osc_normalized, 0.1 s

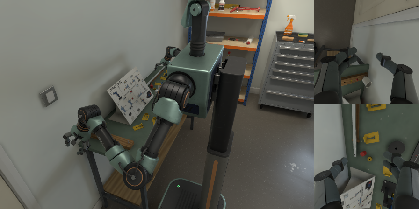R 533 -704 154, 42 -2 -91, -90 -12 -41, 84, tips 0 -55 146, 12 47 146, -12 47 146. L 511 390 264, 48 17 -86, 85 15 50, 45, tips 0 32 145, 12 -31 146, -12 -31 146. Base. Camera -152 860 979, 35 -75 -57, -91 -41 -3

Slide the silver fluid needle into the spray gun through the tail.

[-0.020, 0.014, -0.020, -0.039, 0.028, 0.024, -0.05, 0.000, 0.013, 0.000, 0.000, -0.032, -0.047, 0.000, -0.033, -0.047, 0.000, 0.000, 0.000, 0.000, 0.000, 0.000, 0.28, 0.000, 0.000, 0.000, 0.000, 0.000, 0.000, 0.000, 0.000, 0.000, 0.000, 0.000, 0.000]
